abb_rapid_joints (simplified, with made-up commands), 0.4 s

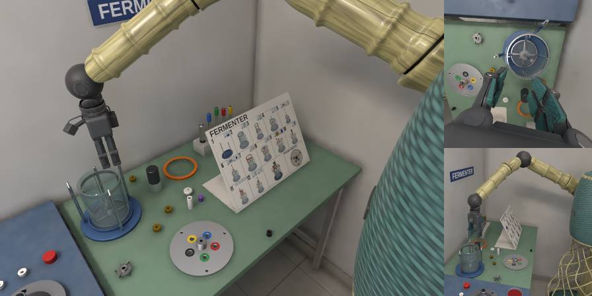R joints 116 3 37 74 -44 -56 -17, 872 32 261, 0 -1 -100, 87 -49 1, 52. Torso joints 750. Base. Camera 208 408 784, 46 -66 -59, -83 -56 -2
MoveAbsJ [115.7,3.4,37.4,74.3,-43.7,-56.3,-17.3], v10, fine, tool0;
g_MoveTo 51.6;
Set_torso [749.9];
Set_base [0.0,0.0,0.0];

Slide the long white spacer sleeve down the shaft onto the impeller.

MoveAbsJ [118.8,4.5,28.2,87.4,-41.3,-43.1,5.8], v300, fine, tool0;
g_MoveTo 48.7;
Set_base [0.2,0.0,0.0];
